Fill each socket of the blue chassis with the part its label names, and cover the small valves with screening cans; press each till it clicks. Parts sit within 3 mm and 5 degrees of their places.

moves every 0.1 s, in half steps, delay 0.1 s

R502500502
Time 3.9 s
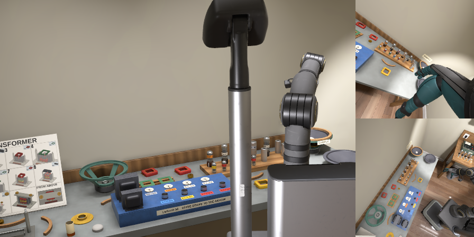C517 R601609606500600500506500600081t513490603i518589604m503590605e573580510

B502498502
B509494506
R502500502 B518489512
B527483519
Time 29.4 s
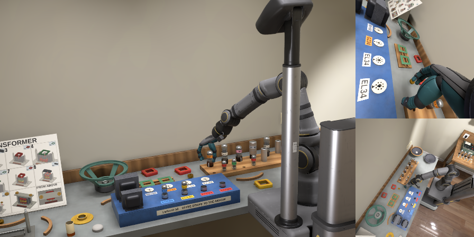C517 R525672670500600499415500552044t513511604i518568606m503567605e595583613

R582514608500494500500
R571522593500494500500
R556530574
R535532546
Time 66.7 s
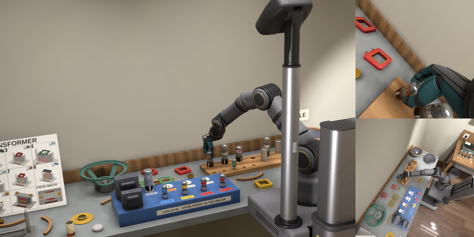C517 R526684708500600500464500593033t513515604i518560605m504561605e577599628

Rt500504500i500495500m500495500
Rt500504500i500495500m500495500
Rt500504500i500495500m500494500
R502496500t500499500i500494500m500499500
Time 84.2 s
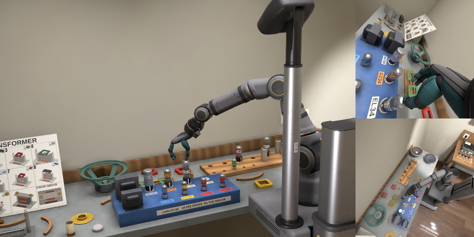C517 R492661646501600500406501533039t512513604i517565606m503565606e585587614

hold
R502518502t501495502i500506500m501506500
R504496504t502492502i500507500m501507500
R517478515t502490501
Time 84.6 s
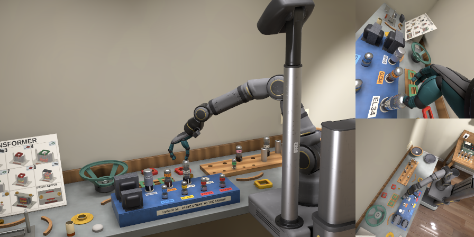C517 R492661647502600499405502533043t513513605i518569606m504569606e586587614

R536466527t501490500
R566468551502504504500t500497500
R587484572500506502500t499501500
R604498585500506500500
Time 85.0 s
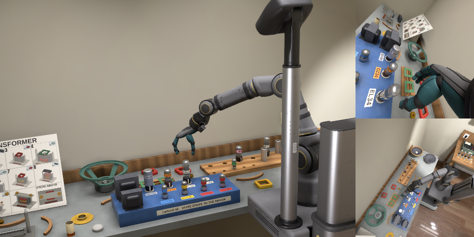C517 R502657654500600500406500534054t514505605i518572606m504572606e592584612

R609504588500506500500
R611506588500508500500
R609506588500508500500
R609506588500508500500
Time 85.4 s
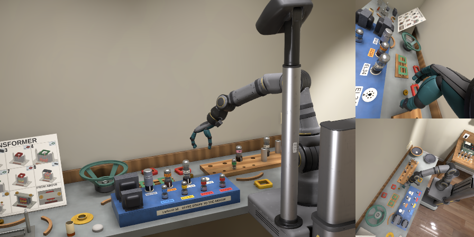C517 R521658670500600500408500538053t513506605i518572606m504572606e599583612

R609506588500508500500
R609506586500508500500
R609506588500510500500e530506528
R609506588500510498500
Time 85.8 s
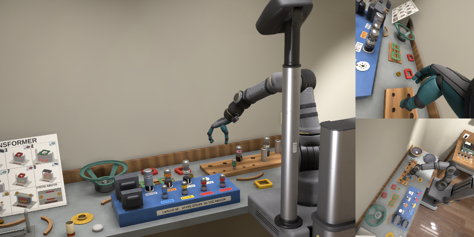C517 R537659683499600500409499542053t513506605i518572606m504572606e602583614

R609506588500510498500
R609506586500508498500
R609506586500508500500
R609506586500508500500
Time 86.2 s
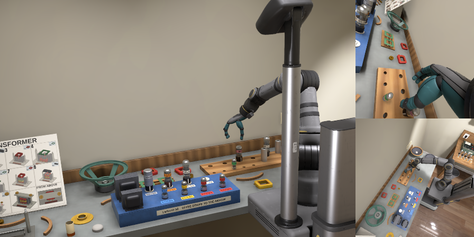C517 R559660701500600500412500548053t513506605i518572606m504572606e609586622

R609506588500508500500
R609506588500508500500
R607506589502508500500
R607508587502508500500
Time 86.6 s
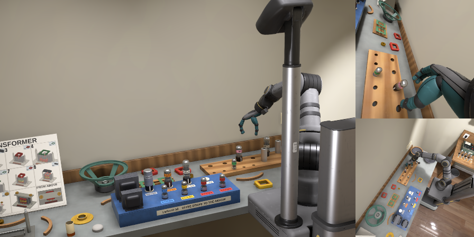C517 R578661717500600500415500552053t513506605i518572606m504572606e615592632

R604512585502508500500
R592520574500506500500
R574528559
R545530535
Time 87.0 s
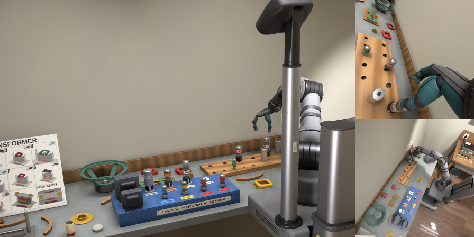C517 R594664730499600500417500555053t513506605i518572606m504572606e620602642

R521528517502502498500
R504520504
R498514500
hold
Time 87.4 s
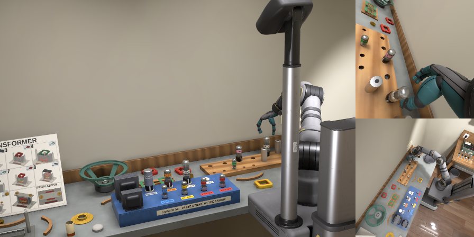C517 R597668732500600500417500556053t513506605i518572606m504572606e621605644

hold
R500500500
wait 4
R498500498
hold
hold
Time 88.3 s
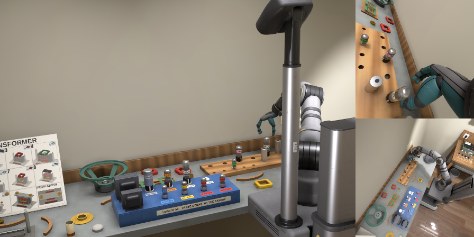C517 R597669732500600500417500556053t513506605i518572606m504572606e621604643

hold
hold
R500524500t500502500i500496500m500495500
R500548500498500502500
R502560500i500496500m500495500
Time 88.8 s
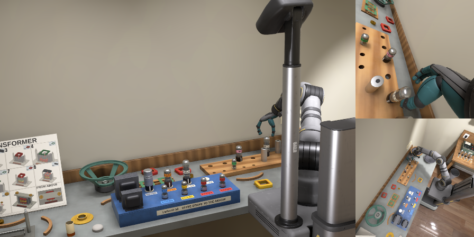C517 R597672732500600500417500556048t513507605i518569606m504568606e622606644

R502554500t500502500i500495500m500494500
R500534500t500503500i500495500m500494500
R500518498i500495500m500494500
Rt500503500i500494500m500494500
